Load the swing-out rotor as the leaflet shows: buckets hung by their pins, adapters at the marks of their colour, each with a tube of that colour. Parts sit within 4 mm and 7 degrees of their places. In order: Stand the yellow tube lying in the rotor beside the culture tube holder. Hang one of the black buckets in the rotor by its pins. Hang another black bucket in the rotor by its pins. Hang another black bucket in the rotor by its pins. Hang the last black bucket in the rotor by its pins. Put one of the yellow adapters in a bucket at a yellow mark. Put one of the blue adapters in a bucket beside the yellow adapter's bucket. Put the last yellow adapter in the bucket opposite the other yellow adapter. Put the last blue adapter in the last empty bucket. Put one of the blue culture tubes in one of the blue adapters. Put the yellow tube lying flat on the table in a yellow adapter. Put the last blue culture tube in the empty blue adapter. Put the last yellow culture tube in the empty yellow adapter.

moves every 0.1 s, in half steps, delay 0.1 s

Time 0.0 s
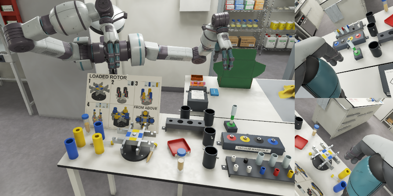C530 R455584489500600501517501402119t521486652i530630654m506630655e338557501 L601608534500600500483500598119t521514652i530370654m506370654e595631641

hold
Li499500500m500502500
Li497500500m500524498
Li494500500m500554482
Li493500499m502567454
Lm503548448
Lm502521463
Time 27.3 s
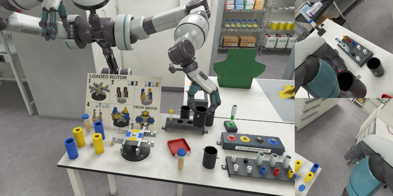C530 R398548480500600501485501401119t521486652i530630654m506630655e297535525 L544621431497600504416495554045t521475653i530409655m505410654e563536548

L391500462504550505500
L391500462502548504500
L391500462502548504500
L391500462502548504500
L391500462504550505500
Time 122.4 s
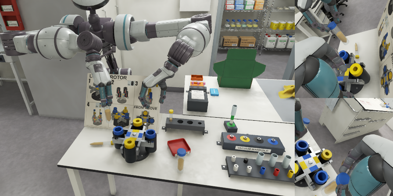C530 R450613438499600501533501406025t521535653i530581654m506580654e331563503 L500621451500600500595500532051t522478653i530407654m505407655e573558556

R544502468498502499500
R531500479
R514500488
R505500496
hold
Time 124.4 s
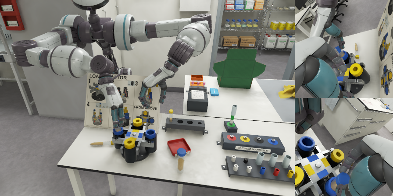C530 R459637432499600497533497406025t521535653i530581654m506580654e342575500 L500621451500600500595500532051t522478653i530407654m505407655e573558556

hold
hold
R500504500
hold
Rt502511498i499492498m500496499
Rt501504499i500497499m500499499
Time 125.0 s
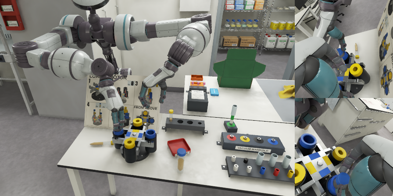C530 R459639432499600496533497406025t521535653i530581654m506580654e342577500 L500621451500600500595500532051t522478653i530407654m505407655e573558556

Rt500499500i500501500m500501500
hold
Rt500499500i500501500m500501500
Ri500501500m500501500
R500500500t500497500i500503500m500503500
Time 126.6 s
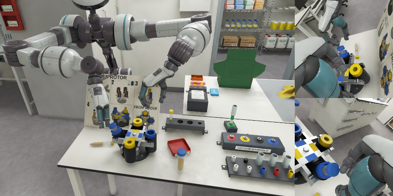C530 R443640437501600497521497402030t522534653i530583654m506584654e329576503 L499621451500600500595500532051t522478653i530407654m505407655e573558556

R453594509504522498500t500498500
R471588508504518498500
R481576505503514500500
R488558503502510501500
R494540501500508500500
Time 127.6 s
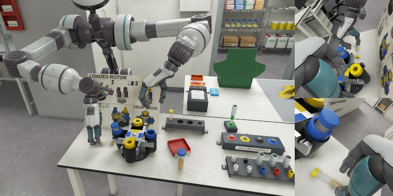C530 R432665440503600500503500400033t521532653i530584655m506584655e322592506 L500621451500600500595500532051t522478653i530407654m505407655e573558556

hold
hold
hold
R505504504
R509510504501500498500
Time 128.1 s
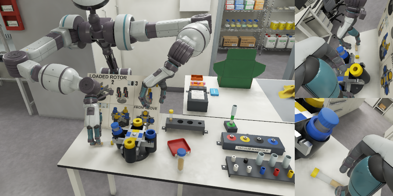C530 R432665439502600500503500400033t521532653i530584655m506584655e322592506 L500621451500600500595500532051t522478653i530407654m505407655e573558556

R514526505
R512538501
R510536500
R506522499
R503508500
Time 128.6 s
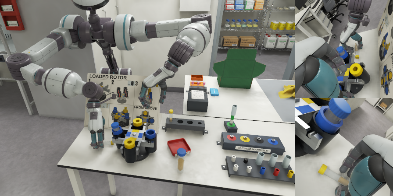C530 R435672440503600500503500400033t521532653i530584655m506584655e325596506 L500621451500600500595500532051t522478653i530407654m505407655e573558556

hold
Rt500501500i500497500m500498500
Rt500504500i500494500m500495500
Ri500494500m500495500
Rt500504500i500494500m500495500
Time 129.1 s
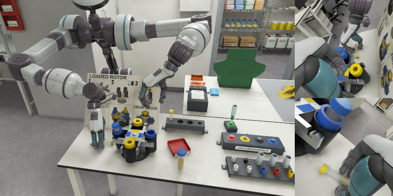C530 R435673440503600500503500400026t521534653i530579655m506580655e325596506 L500621451500600500595500532051t522478653i530407654m505407655e573558556

Rt500504500i500494500m500495500
Rt500504500i500494500m500495500
Rt500504500i500494500m500495500
Rt500504500i500494500m500495500
Rt500502500i500498500m500495500
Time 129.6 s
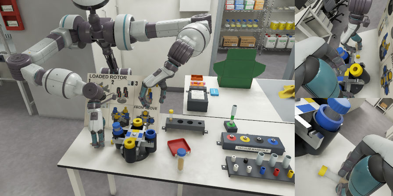C530 R435673440503600500503500400015t522538653i530572655m506574655e325596506 L500621451500600500595500532051t522478653i530407654m505407655e573558556

Rt500499500i500499499m500494500
Rt500505499i500494498m500499499
Rt501512497i500491497m500498498
Rt501519495i500488497m501497498
Rt502519494i500489496m501496498
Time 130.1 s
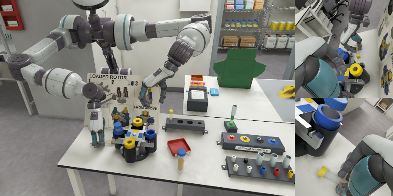C530 R435673440503600500503500400012t521538653i530569655m505571654e325596506 L500621451500600500595500532051t522478653i530407654m505407655e573558556

Ri499488496m500495498
hold
Ri499487495
Rt502517495
R500502500
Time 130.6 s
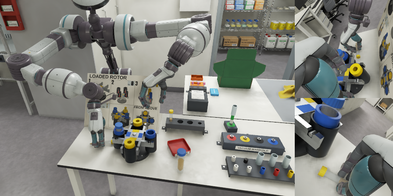C530 R435673440503600500503500400011t521539653i530570655m505571655e325596506 L500621451500600500595500532051t522478653i530407654m505407655e573558556

hold
R500490500
R500462500
R500440500500510500500
R502436501500526500500
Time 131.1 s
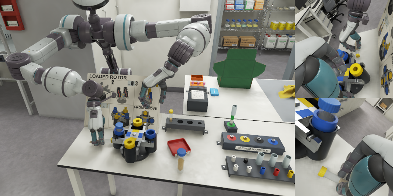C530 R435668440503600500502500400011t521539653i530570655m505571655e325595506 L500621451500600500595500532051t522478653i530407654m505407655e573558556

R502450504500542500500
R502458501502554501500
R500464503502562501500
R500466503500562503500
R500466503499562502500
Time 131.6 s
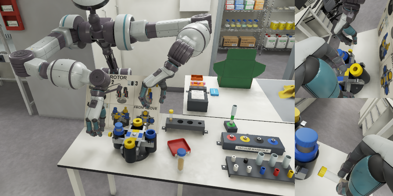C530 R435656441504600499460501408011t521539653i530570655m505571655e333590503 L500621451500600500595500532051t522478653i530407654m505407655e573558556

R500466503500562503500e567466485
R500466503500564503500e572432485
R502464501500564503500e573408487
R500466503499562502500e569424492
R500466503502562501500e564464496
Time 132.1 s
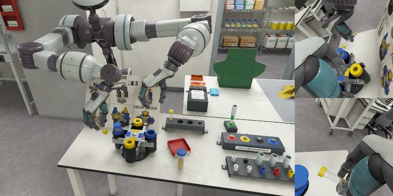C530 R435647441502600497418500442011t521539653i530570655m505571655e349578499 L500621451500600500595500532051t522478653i530407654m505407655e573558556

R497470508502562501500e554496498
R492482514502564501500e546498500
R491494518500562500500e540476500
R493506520500562500500e543468500
R493512515500562503500e543474503
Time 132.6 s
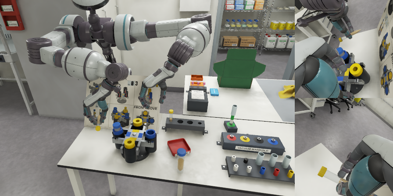C530 R434642444501600496400501493011t521539653i530570655m505571655e361572499 L500621451500600500595500532051t522478653i530407654m505407655e573558556

R496524509502562501500e544496501
R498530503502562501500e540506503
R499536502501562498500e537516501
R500536500500562500500e530526503
R497534500500562500500e524532501
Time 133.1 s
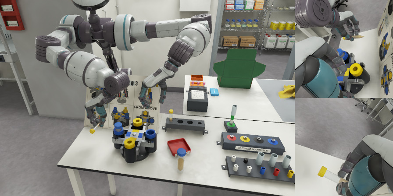C530 R433649446498600497412500547011t521539653i530570655m505571655e371571499 L500621451500600500595500532051t522478653i530407654m505407655e573558556

R499536502501562498500
R499534502501562498500
R497534500500560500500
R497536500500560500500
R500534500498560499500
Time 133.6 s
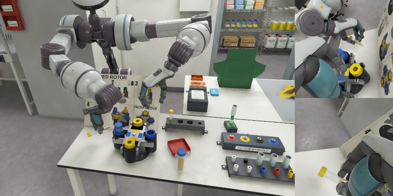C530 R432658447496600498449500586011t521539653i530570655m505571655e374581500 L500621451500600500595500532051t522478653i530407654m505407655e573558556

R500532500500556497500
R499526502501548498500
R497522500501538498500
R500516500500528500500
R500510500498518499500
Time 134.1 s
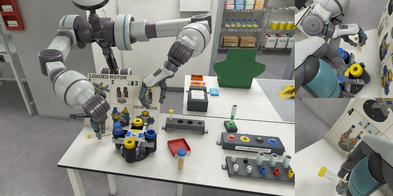C530 R432665447496600500491500600011t521539653i530570655m505571655e371589500 L500621451500600500595500532051t522478653i530407654m505407655e573558556

R502506501498512499500
hold
hold
R498510499501498498500
R498522499
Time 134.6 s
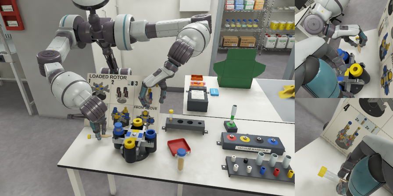C530 R432666447496600500498500600011t521539653i530570655m505571655e368590500 L500621451500600500595500532051t522478653i530407654m505407655e573558556

R500528500501498498500
R500524500
R500520500
R500516500t503517495m501494497
R500510500
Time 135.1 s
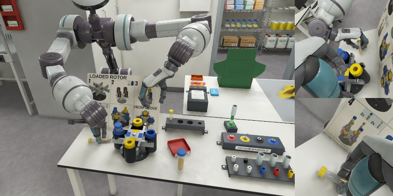C530 R432672447498600500497500600011t521539653i530570655m505571655e370593501 L500621451500600500595500532051t522478653i530407654m505407655e573558556

hold
hold
hold
hold
hold
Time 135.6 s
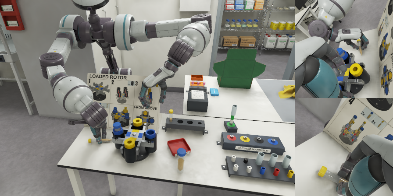C530 R432673447497600500497500600011t521539653i530569655m506571654e370594501 L500621451500600500595500532051t522478653i530407654m505407655e573558556

hold
Rt502513497i500491497m500496498
Rt501504499i500497499m500498499
Rt500499500i500501500m500501500
hold
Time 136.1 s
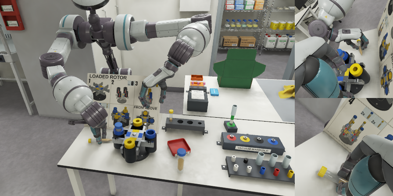C530 R432673447497600500497500600012t521538653i530570655m506571654e370594501 L500621451500600500595500532051t522478653i530407654m505407655e573558556

Ri500501500m500501500
Rt500500499i500502500m500501500
Rt500498500i500504500m500503500
Rt500494500i500510500m500508500
Rt500494500i500514500
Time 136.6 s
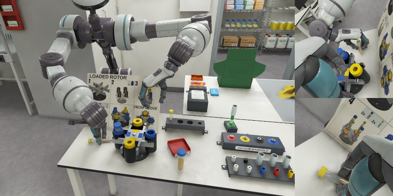C530 R432673447497600500497500600016t521536653i530572654m506574654e370594501 L500621451500600500595500532051t522478653i530407654m505407655e573558556

Rt500493500i500513499
R500498500i500510499
R500478500t501495501i500507500m500504501
R500452500t501501501i500503501
R499424502t500504500i500499501m500502500
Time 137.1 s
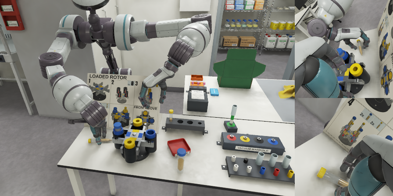C530 R432670447497600500497500600037t521528653i530588654m506582655e370593501 L500621451500600500595500532051t522478653i530407654m505407655e573558556

R499408502i500497501
R499400502i500495500
R500398500t500502500i500499500m500499500
R500400500t500506499i500498499m500498499
R500404500t500501500i500499500m500499500
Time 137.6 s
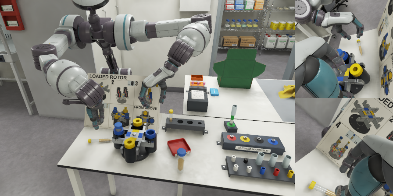C530 R432646447498600500497500600030t521533653i530585655m506582654e365581499 L500621451500600500595500532051t522478653i530407654m505407655e573558556

R500414500t500499500i500498500m500501500
R500428500
R499448502
R500464500
R500482500
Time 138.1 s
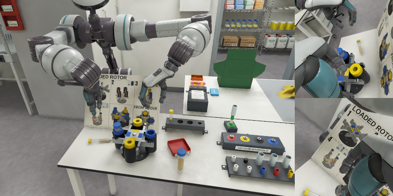C530 R432627447498600500497500600029t521533653i530583654m506583654e364571499 L500621451500600500595500532051t522478653i530407654m505407655e573558556

hold
hold
hold
Rt500498501i500503501m500499499
Rt499487503i498515503m500489493
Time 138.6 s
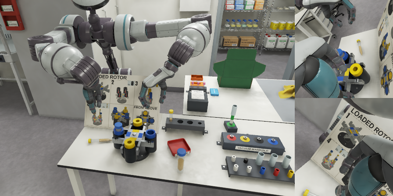C530 R432626447497600500497500600029t521533653i530583655m506583654e364570499 L500621451500600500595500532051t522478653i530407654m505407655e573558556

Rt500476502i495529502m501474470
Rt501463499i494539498m502474452
Rt501469497i494528496m502486456
Ri497514497m501499472
Rt500488498i498507498m501498489
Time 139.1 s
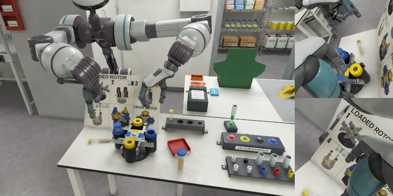C530 R432626447497600500497500600075t521495654i523624654m508555603e364570499 L500621451500600500595500532051t522478653i530407654m505407655e573558556

Rm500499493
hold
hold
hold
hold
